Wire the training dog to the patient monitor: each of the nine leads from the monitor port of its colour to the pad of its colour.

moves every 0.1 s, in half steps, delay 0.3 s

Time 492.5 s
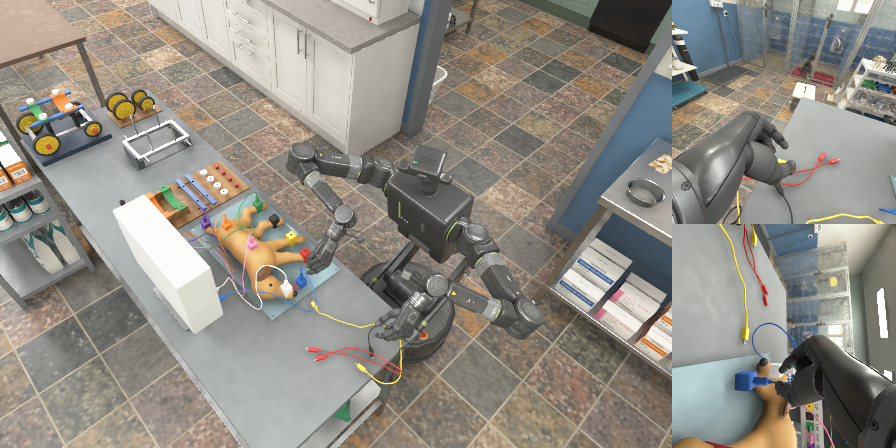C550 R491834481434575490497485401005t512534624i516564626m507545563r490543556l478542551e478792574 L542820414432573507510500600010t515471625i515436626m506456574r490460566l478461560e655809421

R496438506482518471500i500499500m499500504 L413572512500460504500e360528511
R493440510482518469500r500500502l500500502 L415576512500460504500e365532523
R489442517482520469500m500500502r500500502l500500502 L426570509498466502500e388532527
R483444521482520471500r500500502 L448556503498480502500e427528525
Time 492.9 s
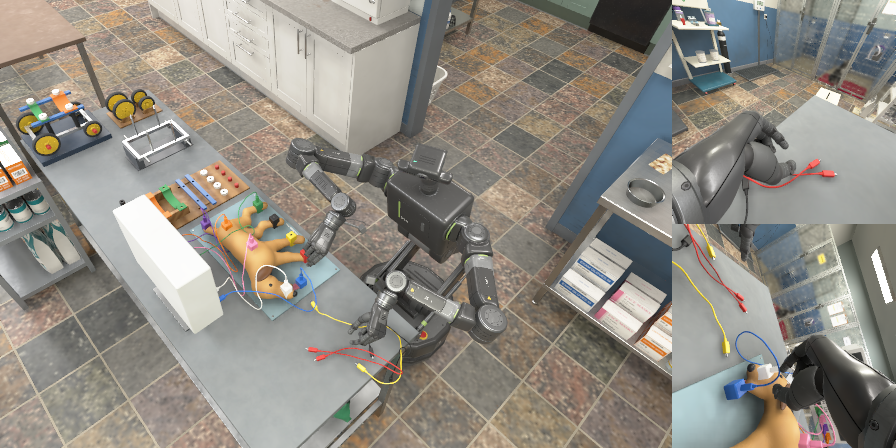C550 R491823481450586489479476405010t514530624i515565625m507544572r490540563l478540556e479789577 L524836416431572487482500598010t515471625i515436626m506456574r490460566l478461560e628814418

R482450529484518471500m500500501r500500502l500500502 L472538500
R478454535482518471500 L488522497
R475462540482520471500 L494510498
R471470544484520471500l501499501 L498504500
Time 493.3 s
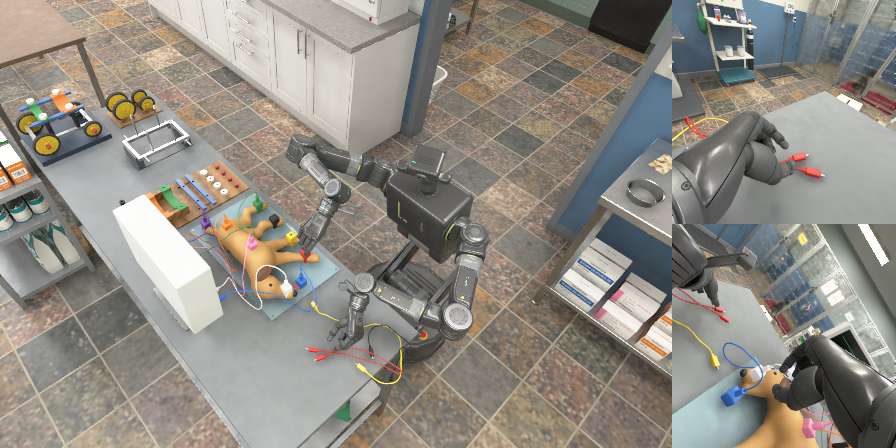C550 R489812484468593483462471412010t514529624i515564625m506544574r490540565l478540558e479788583 L511849416434570474464501593010t515471625i515436626m506456574r490460566l478461560e606820423

R469474546484518469500
R469478548482518469500
R469484550482520469500
R469488550484520471500e512518557
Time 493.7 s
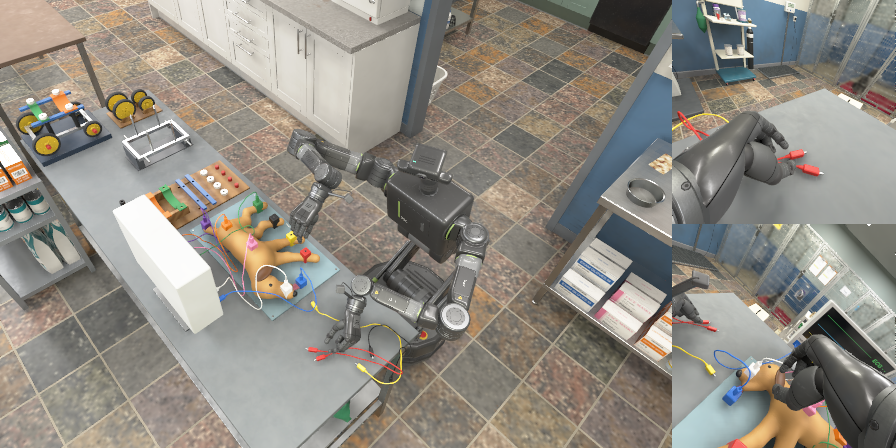C550 R484805492484596475444471422010t514529624i515564625m506543574r490540566l479539560e479790593 L509852416434570474464500593010t515471625i515436626m506456574r490460566l478461560e604821423

R467490550484520471500
R467490552482518471500
R469492552482518471500
R469492552484518469500
